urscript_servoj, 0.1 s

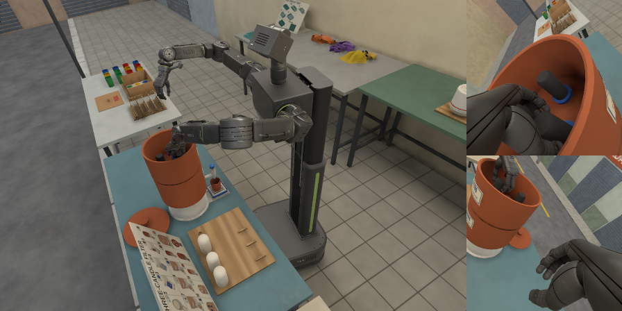R joints 123 72 -110 90 117 -69 -29, 520 -359 1185, 0 0 -100, 71 71 0, 22, tips 13 22 105, 20 57 105, 5 56 105, -8 34 56, -18 33 50. L joints 121 28 -126 104 104 -30 15, 521 21 1086, 0 1 -100, -59 81 1, 43, tips 13 -12 105, 20 -68 106, 5 -68 106, -8 -34 51, -18 -33 47. Torso joints 781. Base. Camera 456 964 1858, -13 -74 -66, -96 27 -11
servoj([2.1470, 1.2533, -1.9167, 1.5682, 2.0486, -1.2058, -0.5104]) # right
rq_move(185) # right
set_thumb([0.013, 0.022, 0.105]) # right
set_index([0.020, 0.057, 0.105]) # right
set_middle([0.005, 0.056, 0.105]) # right
set_ring([-0.008, 0.034, 0.056]) # right
set_little([-0.018, 0.033, 0.050]) # right
servoj([2.1138, 0.4835, -2.1964, 1.8104, 1.8147, -0.5278, 0.2624]) # left
rq_move(119) # left
set_thumb([0.013, -0.012, 0.105]) # left
set_index([0.020, -0.068, 0.106]) # left
set_middle([0.005, -0.068, 0.106]) # left
set_ring([-0.008, -0.034, 0.051]) # left
set_little([-0.018, -0.033, 0.047]) # left
set_torso([0.781])
set_base([0.000, 0.000, 0.0000])

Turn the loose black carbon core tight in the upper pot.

servoj([2.1464, 1.2511, -1.9170, 1.5683, 2.0476, -1.2042, -0.5084]) # right
rq_move(184) # right
set_thumb([0.013, 0.021, 0.104]) # right
set_ring([-0.008, 0.034, 0.055]) # right
set_little([-0.018, 0.033, 0.049]) # right
servoj([2.2265, 0.3726, -2.2843, 1.9205, 1.3489, -0.6442, 1.2459]) # left
rq_move(120) # left
set_thumb([0.013, -0.013, 0.105]) # left
set_index([0.019, -0.067, 0.106]) # left
set_middle([0.005, -0.067, 0.106]) # left
set_ring([-0.008, -0.034, 0.055]) # left
set_little([-0.018, -0.033, 0.049]) # left
set_base([0.000, 0.000, 0.0003])
